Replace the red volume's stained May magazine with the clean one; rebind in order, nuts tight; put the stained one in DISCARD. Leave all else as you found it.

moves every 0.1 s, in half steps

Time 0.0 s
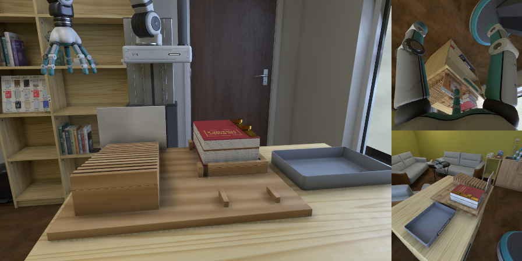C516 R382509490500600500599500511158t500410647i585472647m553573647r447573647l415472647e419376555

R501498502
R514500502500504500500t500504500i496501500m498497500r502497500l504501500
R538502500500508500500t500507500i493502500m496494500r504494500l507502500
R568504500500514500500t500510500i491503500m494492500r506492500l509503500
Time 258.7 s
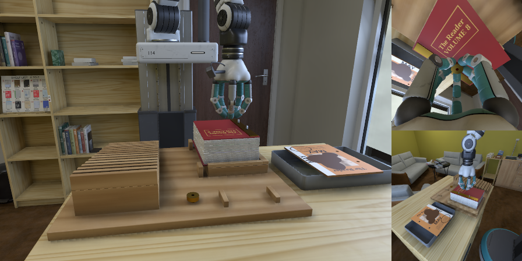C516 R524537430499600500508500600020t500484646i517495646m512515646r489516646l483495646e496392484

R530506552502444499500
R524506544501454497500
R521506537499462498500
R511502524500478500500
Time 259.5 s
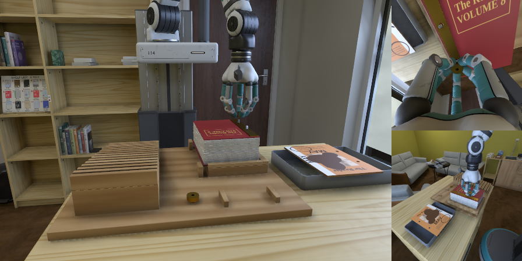C516 R532539443500600500460500592020t500484646i517495646m512515646r489516646l483495646e500391488

R499498503
hold
hold
hold
R496500502
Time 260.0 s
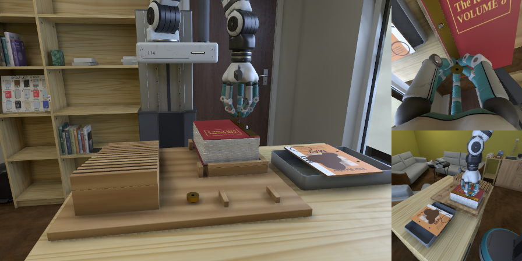C516 R532539443500600500460500592020t500484646i517495646m511515646r489515646l483494647e500391488

R498506501
R498508501
R498508501
R497506503i483502491l515507491
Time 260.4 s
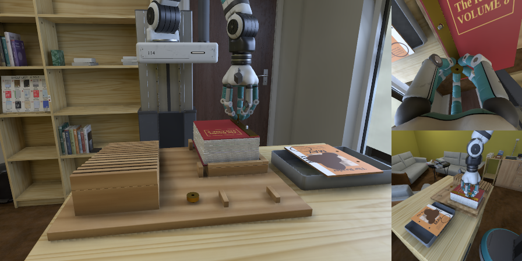C516 R532541443500600500460500592020t500484646i517495646m511515646r489515646l483494647e501392487

R497504503
R498504501
R498508501
R497508503
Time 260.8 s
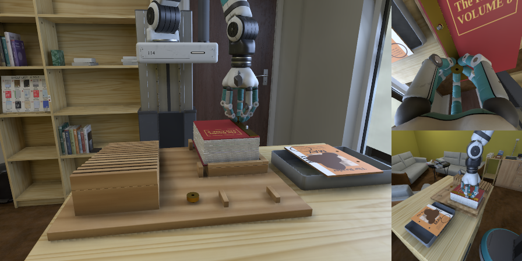C516 R532543443500600500460500592020t500484646i517495646m511515646r489515646l483494647e501393486

R497504503
hold
R497498503
hold
R497498503500502500500
R497498503500536500500
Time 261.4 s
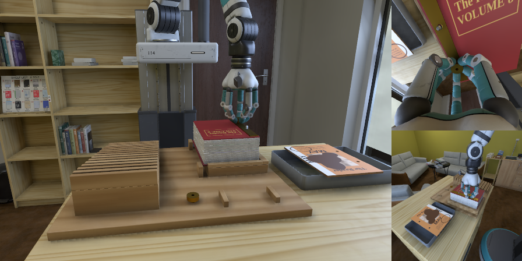C516 R532544443500600500461500592020t500484646i517494646m512515646r489515646l483494647e501393486

R497498503500578500500
R497498503500600500500
R497498503500604500500
R497498503500606500500
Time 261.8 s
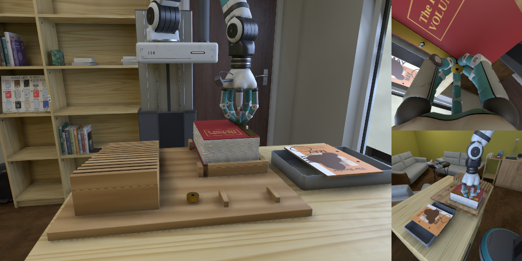C516 R532544443500600500517500599020t500484646i517494646m512515646r489515646l483494647e501393486

R497498503500608500500
R498498505500606500500
R498498505500606500500
R500498504500606500500
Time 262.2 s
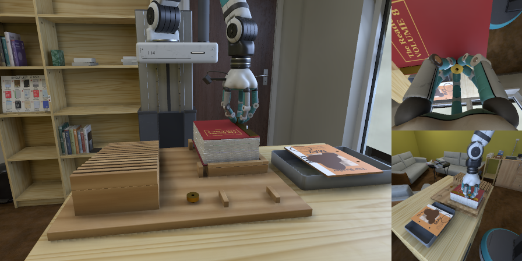C516 R532544443500600500587500549020t500483646i517494646m512515646r489515646l483494647e501393486

R500498504500606500500
R500498504499606498500
R500498504499606498500t501512494i484504491l516506491
R500498504502608499500
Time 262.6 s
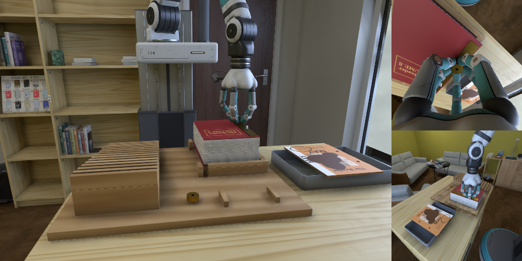C516 R532544443500600500596500472020t500483646i517494646m512515646r489515646l483494647e501393486

R501498502502608499500
R501498502500606500500
R501498502500606500500
R501498502499606498500
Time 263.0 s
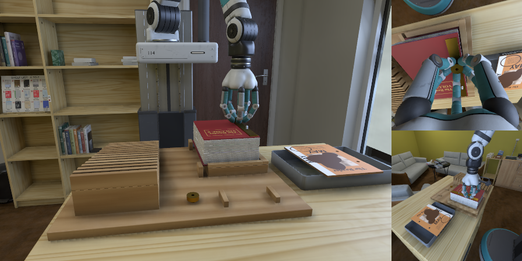C516 R532544444500600500546500411020t500484646i517495646m511515646r488515646l483494647e502393486

R501498502499606498500
R501498502500606500500
R500498500500606500500
R500498500500606500500
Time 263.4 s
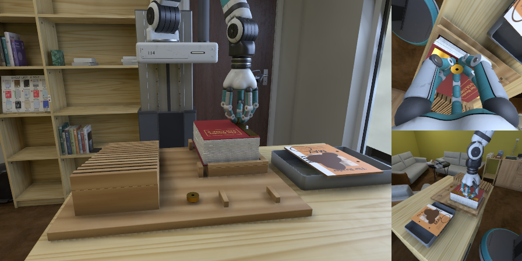C516 R532544444500600500469500405020t500484646i517495646m511515646r489515646l483494647e502393486

R500498500500604500500
R500498500499604498500
R498498501497606499500
R498498501500606500500
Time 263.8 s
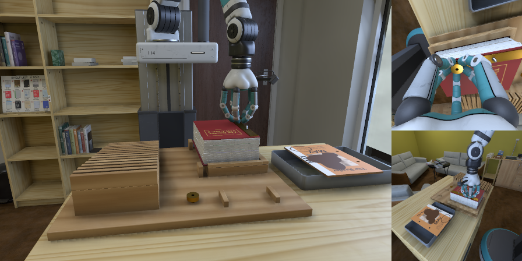C516 R533544443500600500410500456020t500484646i517495646m511515646r489515646l483494647e502393486

R498498501500604500500
R498498501500604500500
R498498501500606500500t500506497i492502496m494494496r505493496l508503496
R496498502500606500500t500499500i499500500m499500500r500499500l500500501
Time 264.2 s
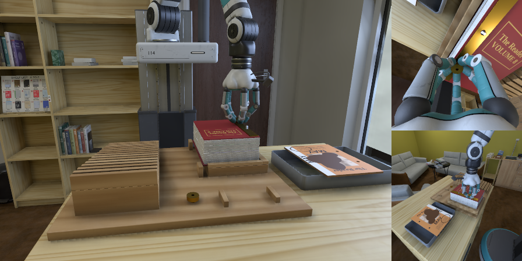C516 R533544443500600500406500533021t500484646i517495646m512516646r489516646l483494647e502394486

R496498502500566500500i501500500m500501500r499500500l499500500
R497498503500482500500r499500500
R497500503498418501500t500500499i500500499m500501499r499501499l499500499
R497500503500396500500t500499499i500499499l499500499
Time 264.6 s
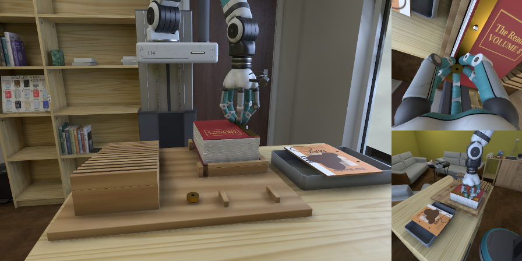C516 R533544443500600500405500532024t500482647i519495647m512517646r487517647l481494647e502394486

R497498503500394500500t500495500i504498500m503503500r498504500l496499500
R496498502500396500500t500494500i505497500m503503500r498505500l496499500
R497498503500396500500t500494500i503498500r498503500l497499500
R498498501500394500500t500498500i501499500m501501500r500501500
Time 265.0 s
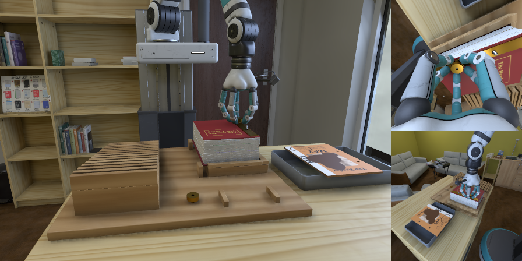C516 R532544443499600500411499455034t500476646i523492646m515520646r485521646l477493647e502394486

R498498501499394498500m499500500r501499500
R498498501500396500500
R496498502500396500500
R499498503500394500500
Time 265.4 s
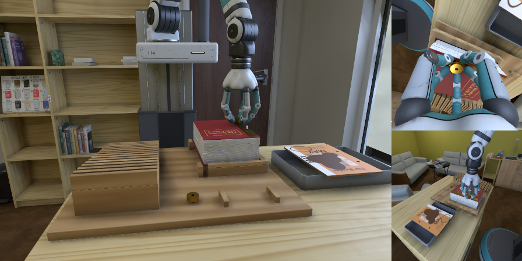C516 R532544443500600500470500405033t500476646i523492646m514520646r486520646l477493647e502393486

R497498503500394500500
R498498501500396500500
R498498501500396500500
R498498501500394500500
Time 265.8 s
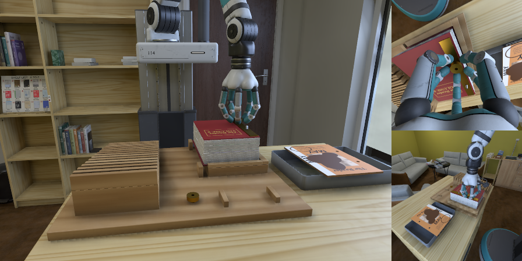C516 R532544443500600500547500412033t500476646i523492646m514520646r486520646l477493647e502393486

R496498502500394500500
R496498502500396500500
R497498503500396500500
R499498503500394500500
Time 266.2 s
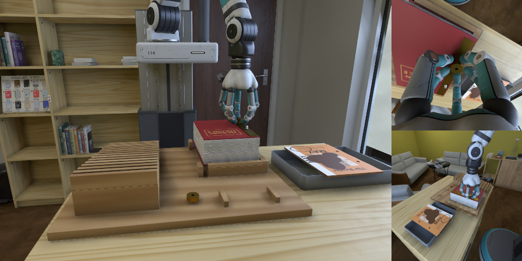C516 R532544443500600500593500463033t500476646i523492646m514520646r486520646l477493647e501393486

R499498503500394500500
R498498501500396500500
R498498501500396500500
R496498502500394500500
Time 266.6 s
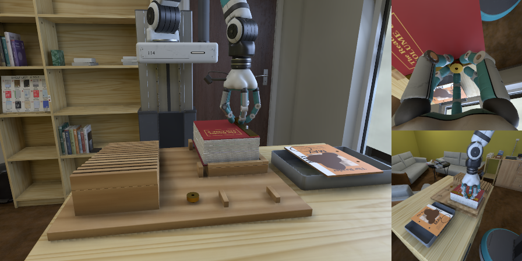C516 R532544443500600500592500540033t500476646i523492646m514520646r486520646l477493647e502394486

R496498502500394500500
R496498502499394498500
R499498503499396498500
R499498503500396500500t500502500i499501500m500499500r500499500l502501500
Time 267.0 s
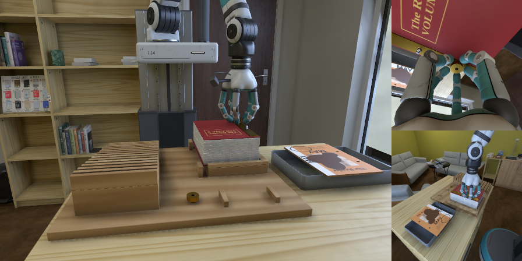C516 R532544443500600500535499594033t500476646i523492646m514520646r486520646l477493647e501394486

R498498501498394501500t500505500i496502500m498497500r502497500l505501500
R498498501500402500500
R497496503500440500500t500505500i496501500m498497500r502497500l505501500
Rt500505500m498497500r502496500l505502500
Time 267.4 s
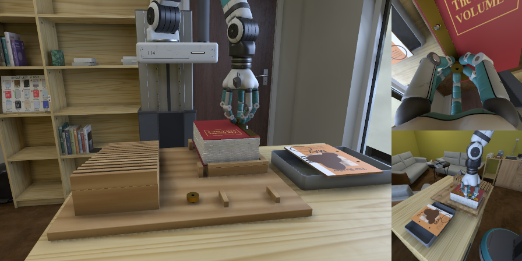C516 R532544443499600500461500592025t500480647i520494647m512517646r488517646l481493647e502394486

R498498501499496498500t500499500i500499500m498497501r502497501l501501500
Rt500499499m498496500r503496500
Rt500504498i496501498m498497498r502498498l505502497
R498500501500508500500t500509497i489503495m495493495r505493495l512504494
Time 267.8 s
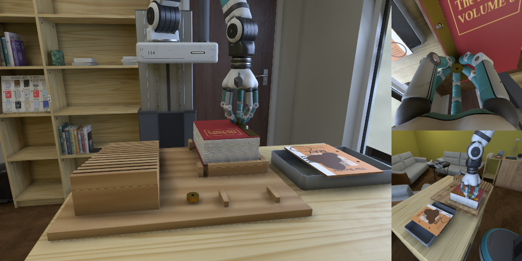C516 R532544443500600500459500591023t500480647i521493647m512516647r489515647l481494647e502393486

R498500501500546500500t500513494i483505491m491488491r509488491l518506490
R497498503500584500500t500513494i483505491m489486490r510486491l518505490
R497498503500602500500i483505491l518504490
R497498503500606500500r509487491
